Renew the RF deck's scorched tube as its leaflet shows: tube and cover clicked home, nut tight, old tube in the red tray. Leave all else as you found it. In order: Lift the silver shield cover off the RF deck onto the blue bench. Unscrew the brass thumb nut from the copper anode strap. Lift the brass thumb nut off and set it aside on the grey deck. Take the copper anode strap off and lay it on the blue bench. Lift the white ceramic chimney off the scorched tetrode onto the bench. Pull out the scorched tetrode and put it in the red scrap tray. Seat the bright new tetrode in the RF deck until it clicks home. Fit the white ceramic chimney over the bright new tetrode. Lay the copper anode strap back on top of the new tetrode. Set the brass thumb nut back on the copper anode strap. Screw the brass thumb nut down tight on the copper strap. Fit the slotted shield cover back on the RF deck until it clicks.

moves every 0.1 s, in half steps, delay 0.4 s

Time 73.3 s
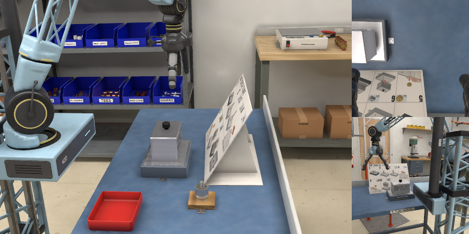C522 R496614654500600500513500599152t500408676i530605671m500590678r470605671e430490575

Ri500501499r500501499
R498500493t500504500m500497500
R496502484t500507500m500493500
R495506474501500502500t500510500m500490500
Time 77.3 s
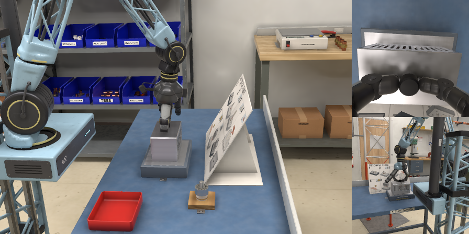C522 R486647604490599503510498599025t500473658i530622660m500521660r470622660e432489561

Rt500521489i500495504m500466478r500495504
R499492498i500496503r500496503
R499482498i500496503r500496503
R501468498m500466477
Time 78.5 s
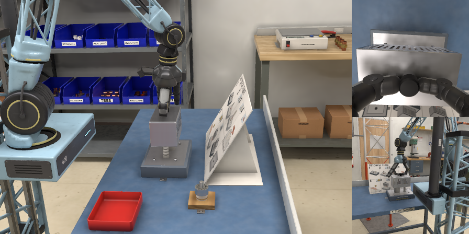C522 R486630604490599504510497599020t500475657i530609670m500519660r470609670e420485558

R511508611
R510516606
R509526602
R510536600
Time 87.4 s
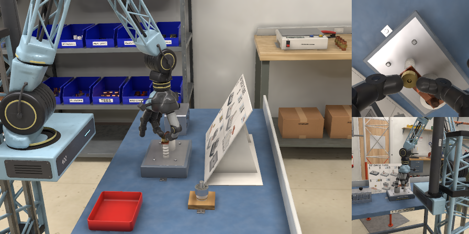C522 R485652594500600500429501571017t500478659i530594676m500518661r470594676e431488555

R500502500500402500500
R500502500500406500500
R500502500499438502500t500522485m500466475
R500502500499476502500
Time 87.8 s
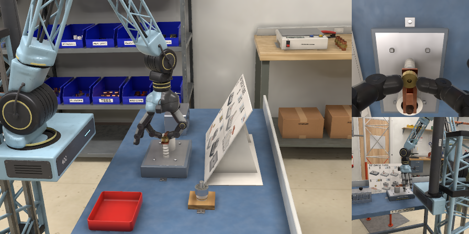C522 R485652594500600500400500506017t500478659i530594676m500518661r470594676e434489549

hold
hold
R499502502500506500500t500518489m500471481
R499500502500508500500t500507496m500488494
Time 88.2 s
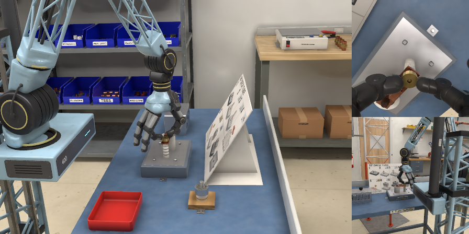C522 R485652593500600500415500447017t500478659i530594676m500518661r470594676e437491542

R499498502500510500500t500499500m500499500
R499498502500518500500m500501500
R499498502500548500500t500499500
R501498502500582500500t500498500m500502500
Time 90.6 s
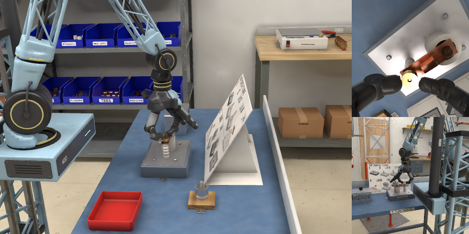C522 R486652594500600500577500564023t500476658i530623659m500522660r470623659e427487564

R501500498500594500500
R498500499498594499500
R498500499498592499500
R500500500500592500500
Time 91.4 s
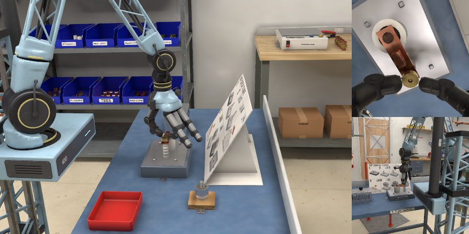C522 R486652594500600500575500434023t500476658i530623659m500522660r470622659e423487572

R498500499500592500500
R500500500498592499500
R500500500498594499500
R500502500500594500500
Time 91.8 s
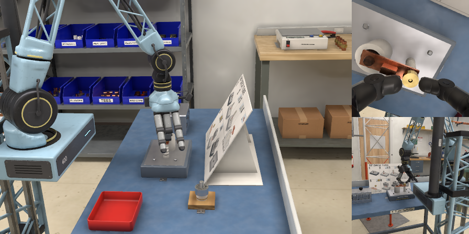C522 R486652594500600500515500401023t500476658i530623659m500522660r470622659e421488576

R500502500500594500500
R499502502498596499500
R499502502498576499500
R500502500500538500500
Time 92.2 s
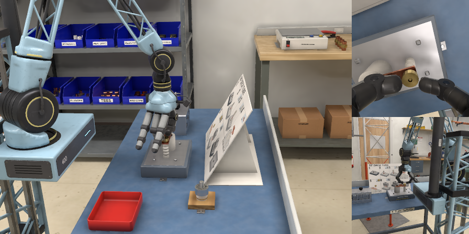C522 R485652594500600500447500415023t500476658i530623659m500522660r470622659e420488581

hold
hold
hold
R500500500500496500500t500503500i500502498m500496500r500502498
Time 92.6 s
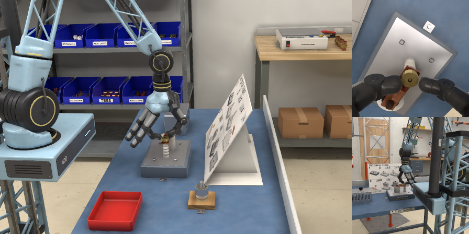C522 R485652594500600500406500465023t500476658i530623659m500522660r470622659e418489587

R500500500500492500500t500505500m500495500
R500498500500490500500m500495500
R501498498500484500500t500501500m500495500
R501500498500452500500t500502498i500502498m500494497
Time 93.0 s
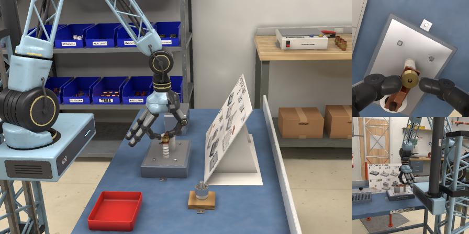C522 R485652594500600500405500469023t500476658i530623659m500522660r470622659e418489587

R501500498500420500500t500509494i500499501m500484491r500499500
R501500498500406500500t500516490i500496504m500475483r500496503
R502500499502404499500t500517489i500493506m500473481r500493506
R502500499502404501500t500518489i500491507m500471481r500494504
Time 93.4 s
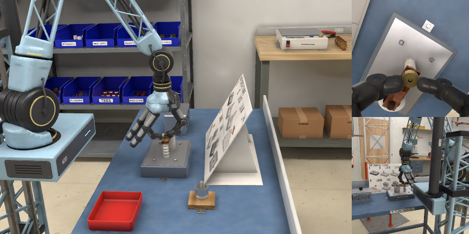C522 R485652594500600500408500462017t500479659i530622660m500519661r470621660e418489586

R502500499500406500500t500518489i500492506r500496503
R502500501500406500500i500494504r500496503
R502502501500406500500i500496503r500494504
R502502501500406500500i500497502r500497502
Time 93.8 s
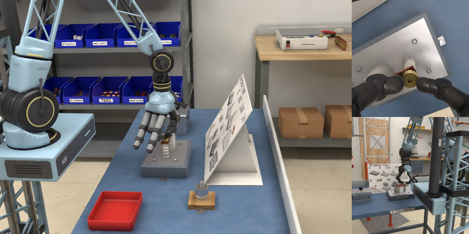C522 R485652594500600500449500414017t500479658i530618663m500519661r470614666e420488581

R502500501500406500500i500496502
R504502501500406500500i500499501r500499500
R503502503500406500500i500498501
R503502503500406500500i500496502r500498501
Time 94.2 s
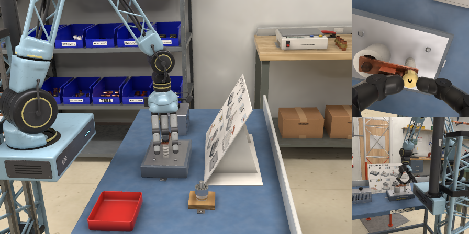C522 R485652593500600500517500401016t500479659i530609669m500519661r470609669e422488576

R501502502500406500500i500498501r500495503
R501502502500406500500i500497501r500494503
R501502502502406501500i500497502r500496502
R501502502502406501500i500496502r500497501
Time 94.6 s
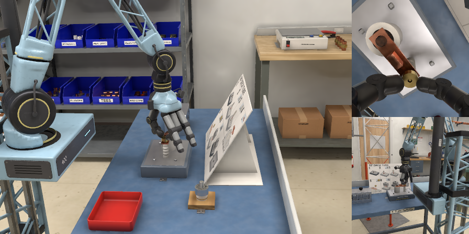C522 R486652593500600500576500436016t500479659i530607671m500519661r470606671e424488572

R501502504500406500500i500496502r500497501
R501502504500406500500i500498501r500496501
R499502504502406501500i500498501r500496502
R499502504502406501500
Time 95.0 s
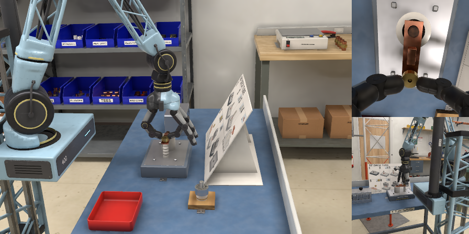C522 R486652593500600500600500500016t500479659i530602673m500519661r470600674e426488568

R499502504500406500500
R499502502500406500500
R499502502502406501500
R498502501502406501500e508502486
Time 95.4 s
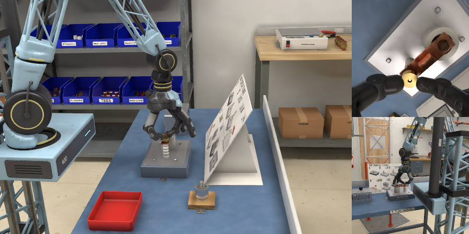C522 R486652594500600500576500565016t500479659i530599675m500518661r470596675e427488563

R498502501500406500500
R498502501500406500500
R498502501499406502500
R498502499499406502500
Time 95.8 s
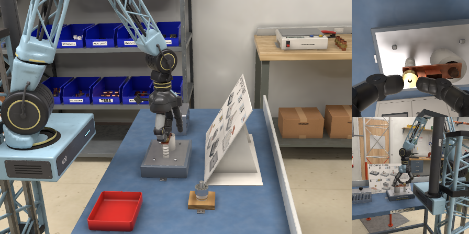C522 R486652594500600500516500599016t500479659i530598675m500518661r470595676e429488559

R498502499501406502500
R498502499502406501500
R498502499500406500500
R498502499500404500500
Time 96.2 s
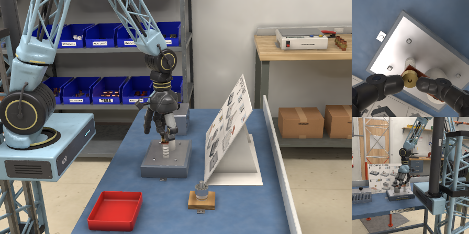C522 R486652594500600500448501585016t500479659i530598675m500518661r470595676e431488556

R501502498499402502500
R501502498499402502500
R501502498499402502500
R501502498500424500500
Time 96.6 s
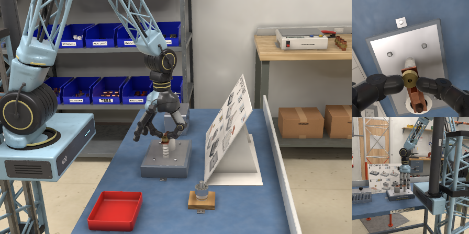C522 R485652594501600500405501532016t500479659i530598675m500518661r470595676e433489550

R501502498500462500500
hold
hold
R501500498500506500500t500514492m500477486
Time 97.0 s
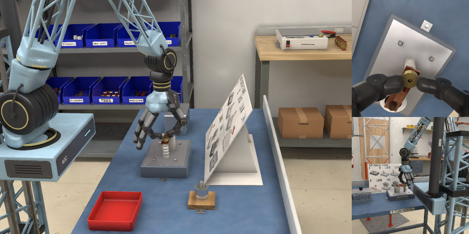C522 R485652594500600500408500460016t500479659i530598675m500518661r470595676e436491543

R502498499500508500500t500505498m500492496
R502496499500510500500t500499500m500500501
R502496499500518500500m500501500
R500496500500550500500t500498500
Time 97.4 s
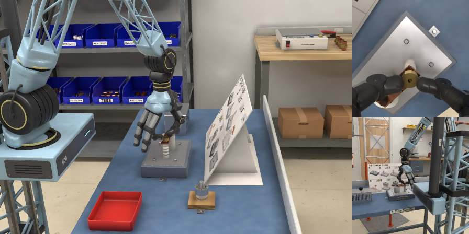C522 R485652594500600500417500445016t500479659i530598675m500518661r470595676e437491541

R499498502500582500500m500502499
R499500502500596500500t500496500i500509495m500504500r500510495
R500500500500598500500t500497500m500504500
R500500500500598500500i500514491m500502499r500515491
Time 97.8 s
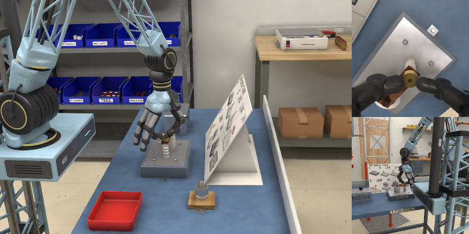C522 R485651593500600500413500451016t500479658i530598675m500519662r470595676e436491542

R500500500500596500500t500500499i500514491r500515490
R500500500500594500500i500514490r500515489
R500500500500594500500i500511491r500513490
R500500500500594500500i500507494r500509493
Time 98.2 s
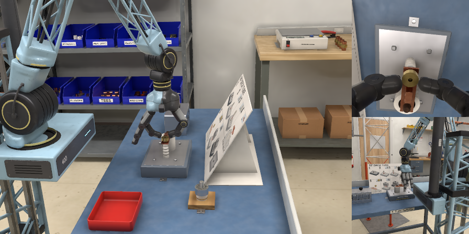C522 R485651594500600500401500515023t500476659i530604672m500522661r470602673e433489548

R500500500500594500500i500505496
R500498500500594500500r500503498
R500498500498594499500i500501499r500501499
R500500500498594499500
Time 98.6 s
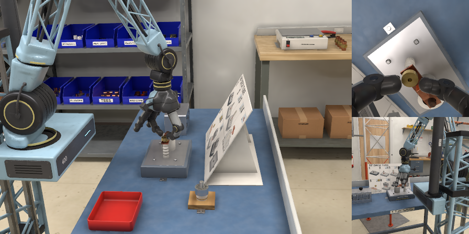C522 R485651594500600500436500576023t500475658i530619662m500522660r470618662e431488553

R502500501500594500500i500502498
R500500500500592500500
R500500500500592500500
R500500500500592500500
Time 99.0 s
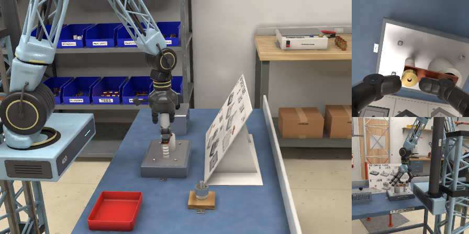C522 R486651594500600500501500600023t500475658i530624658m500522660r470624657e429488558

R501500498500590500500
R501500498500590500500
R500500500500590500500
R500500500500590500500
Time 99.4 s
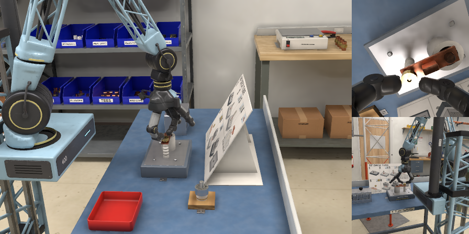C522 R486651594500600500565500576023t500475658i530623659m500522660r470624657e427487562

R498500499500590500500
R500498500498590499500
R500498500498590499500
R500500500500588500500
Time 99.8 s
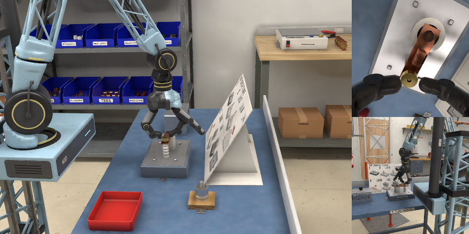C522 R486651594500600500598500518023t500475658i530623659m500522660r470624657e426487566

R499502498500590500500e489500524
R498500499500590500500
R498500501498590499500
R500500500498590499500
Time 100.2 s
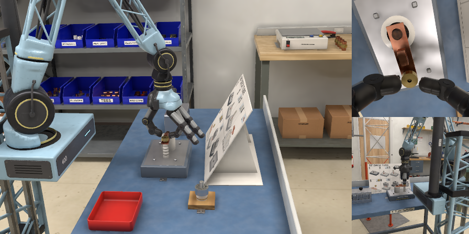C522 R486651594500600500588500452023t500475658i530623659m500522660r470624657e424487569

R500500500500592500500
R498500499500594500500
R499500498498594499500
R500500500498594499500
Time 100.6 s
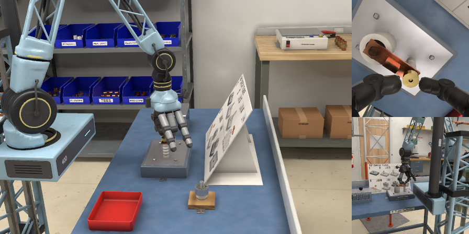C522 R486651594500600500539500408023t500475658i530623659m500522660r470624657e422487574

R499502502500594500500
R500502500500594500500
R500502500498594499500
R499502502498588499500
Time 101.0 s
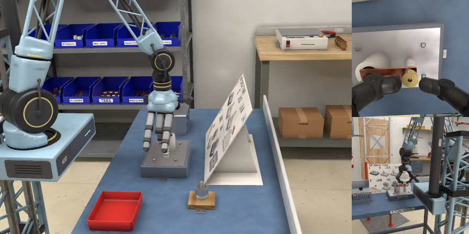C522 R485651593500600500462500408023t500475658i530623659m500522660r470624657e420488579

R499502502500558500500
R501502498500522500500
R501500498
hold
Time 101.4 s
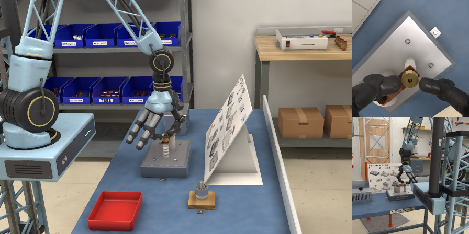C522 R485652593500600500415500447023t500475658i530623659m500522660r470624657e419489583

Rt500501500i500502498m500498500
R500500500500496500500t500505500m500495500
R500502500500494500500m500495500e498502508
R500502500500492500500m500495500e498502508
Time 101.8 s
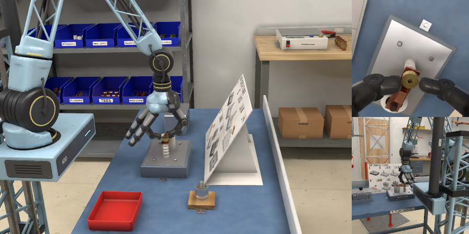C522 R485652594500600500404500471023t500475658i530623659m500522660r470624657e418489586

R500500500500486500500t500499500m500499500e499500502
R500500500500458500500t500505497i500501499m500490495r500497503
R501502498500426500500t500508495i500498502m500486492r500493506
R501500498500408500500t500505497i500497503m500490495r500493506
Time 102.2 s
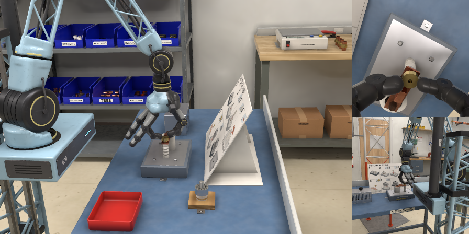C522 R485652594500600500405500468018t500478658i530622659m500519660r470624657e418489586

R502500499502404501500t500506497i500497503m500488495r500494505
R502500499502406501500t500507497i500497502m500487494r500494504
R502500499500406500500t500507496r500495504
R504500499500406500500t500508496i500499501m500486493r500495503
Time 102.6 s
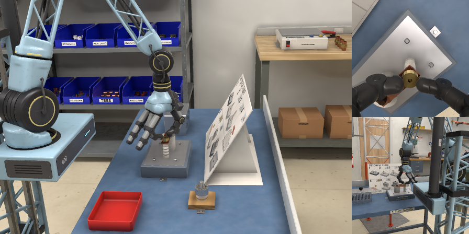C522 R485652594500600500424500434016t500479658i530620661m500518660r470621661e419489585

R504500499502406501500m500485492r500495503
R504500501502406501500
R504502501500406500500t500509495i500501499m500484492r500496502
R504502501500406500500m500483491r500497502
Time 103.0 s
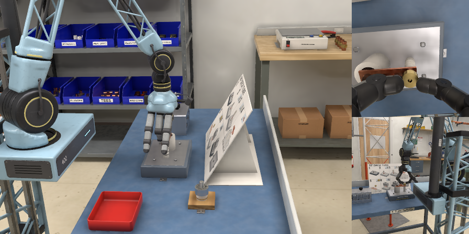C522 R485652593500600499486499401016t500479658i530613667m500518660r470614666e421488579

R503500503502406501500t500510494i500499501r500497502
R503500503502406501500i500497502m500481490r500497502
R503502503500406500500
R503502503500406500500t500512493m500480489r500497502
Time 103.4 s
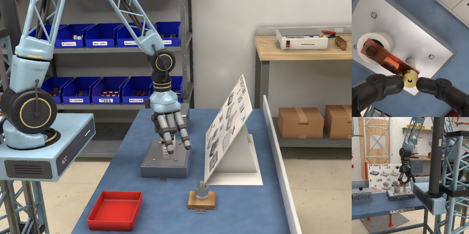C522 R485652593500600499553500415016t500479658i530615665m500518660r470608669e423488574

R503500505502406501500i500497502
R501500504502406501500i500496503m500479488r500497501
R501502504500406500500
R501502504500406500500t500514492i500497502m500478487r500498501
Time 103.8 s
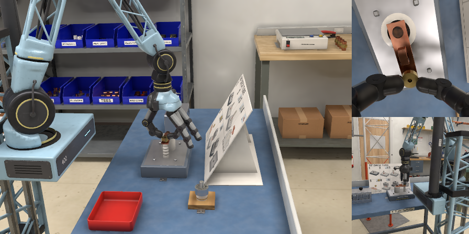C522 R486652593500600499595500470016t500479658i530612667m500518660r470605671e424487570

R499502504502406501500i500499500m500477487r500498501
R499502504502406501500
R499502504500406500500t500515491i500498501m500476485r500497502
R497502503500406500500i500495503m500475485
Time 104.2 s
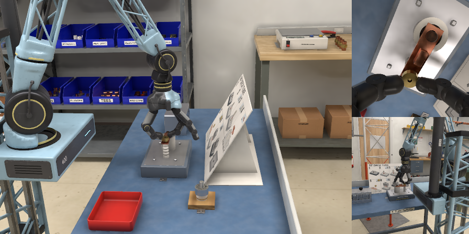C522 R486652593500600500592500538016t500479658i530609670m500518660r470602672e426488566

R498502501500406500500
R498502501502406501500t500516490i500495503m500474484r500497501
R498502501502406501500
R498502501499406502500t500517489i500497501m500473482r500497501
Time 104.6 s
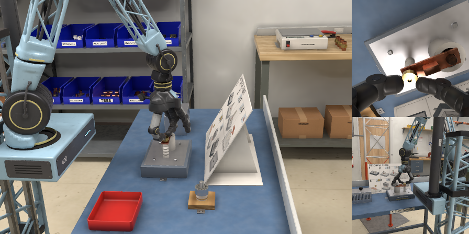C522 R486652594500600500546500589016t500479658i530607670m500518660r470600674e428488562

R498502499499406502500
R498502499500406500500i500497501
R498502499502406501500i500496502r500499501
R499502498500406500500
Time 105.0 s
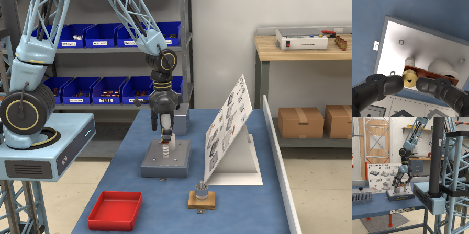C522 R486652594500600500477500597016t500479658i530601674m500518660r470597675e430488558

R499502498499406502500
R499502498499404502500
R501502496500404500500
R501502496500402500500
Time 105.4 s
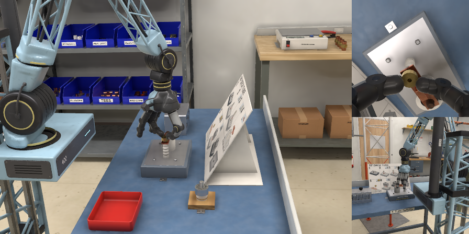C522 R486652594500600500419500559016t500479658i530598675m500518660r470596676e432489553

R501502496499402502500e517508469
R503502497501418502500i500499500r500499500
R502502499500454500500
hold
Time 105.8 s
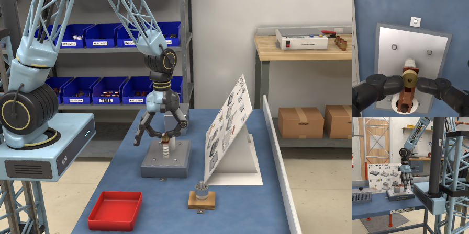C522 R485652594501600500400501492016t500479658i530596676m500518660r470595676e434490547

R502502499500500500500
hold
hold
R502500499500506500500t500511494m500483491
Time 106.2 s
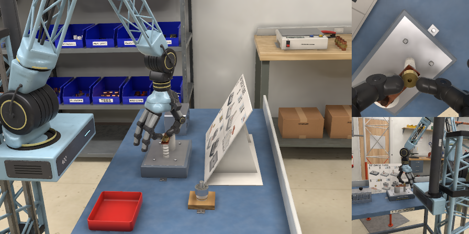C522 R485652594500600500416500446016t500479658i530595676m500518660r470594676e437491541

R502496499500508500500t500502499m500496499
R502496499500510500500t500499500m500501500
R502496499500518500500
R502496499500550500500t500498500
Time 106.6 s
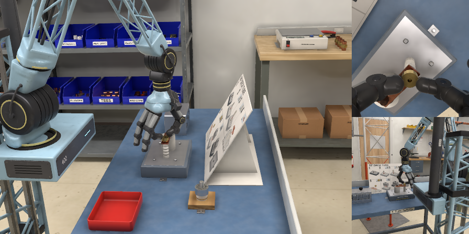C522 R485652594500600500416500446016t500479658i530595676m500518660r470594676e437491541

R500498500500582500500t500498500m500501500
R499500502500596500500t500496500m500503500
R499500502500598500500t500497500m500503499
R500500500500598500500t500498500i500512494r500513494
